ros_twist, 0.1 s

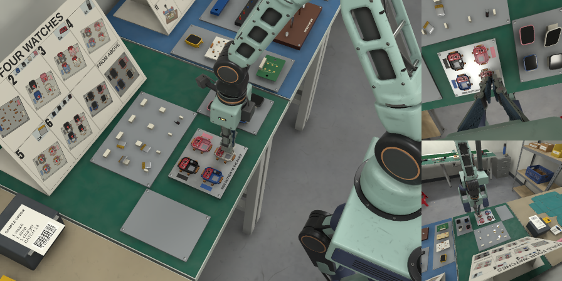R 405 -46 49, 1 0 -100, 3 -100 0, 6. Base. Camera 114 636 1114, 26 -51 -82, -90 -44 0

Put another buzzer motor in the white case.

twist: {linear: {x: 0.000, y: 0.000, z: 0.000}, angular: {x: 0.00, y: 0.00, z: 0.00}}
gripper: {position: 0.004}
cmd_vel: {linear: {x: 0.000, y: 0.000}, angular: {z: 0.00}}
